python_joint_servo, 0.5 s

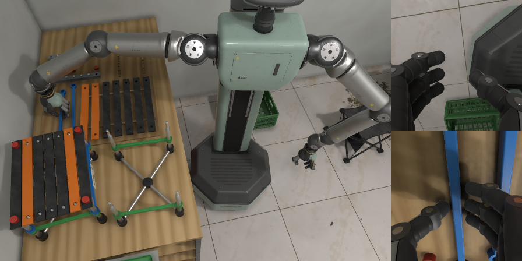R joints 46 98 -106 42 -45 44 -48, 75 -878 868, 0 0 -100, -19 98 0, 17, tips 0 -18 144, 23 19 146, 0 17 146, -23 18 146. L joints 40 55 -132 95 -4 -31 -155, 154 354 535, 0 0 -100, 0 -100 0, 30, tips 0 25 145, 23 -23 146, 0 -23 146, -23 -23 146. Torso joints 756. Base. Camera 918 -222 2050, -54 -1 -84, -1 100 0
right.servo_j([0.807, 1.712, -1.856, 0.737, -0.778, 0.774, -0.842])
right.gripper.move(0.017)
right.move_thumb(0.000, -0.018, 0.144)
right.move_index(0.023, 0.019, 0.146)
right.move_middle(0.000, 0.017, 0.146)
right.move_ring(-0.023, 0.018, 0.146)
left.servo_j([0.706, 0.958, -2.296, 1.653, -0.077, -0.535, -2.709])
left.gripper.move(0.030)
left.move_thumb(0.000, 0.025, 0.145)
left.move_index(0.023, -0.023, 0.146)
left.move_middle(0.000, -0.023, 0.146)
left.move_ring(-0.023, -0.023, 0.146)
torso.move(0.756)
base.move(0.000, 0.000, 0.000)

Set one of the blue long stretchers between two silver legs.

right.servo_j([0.813, 1.709, -1.871, 0.737, -0.762, 0.776, -0.831])
right.gripper.move(0.019)
right.move_thumb(0.000, -0.018, 0.145)
right.move_index(0.023, 0.016, 0.147)
right.move_ring(-0.023, 0.017, 0.147)
left.move_thumb(0.000, 0.024, 0.144)
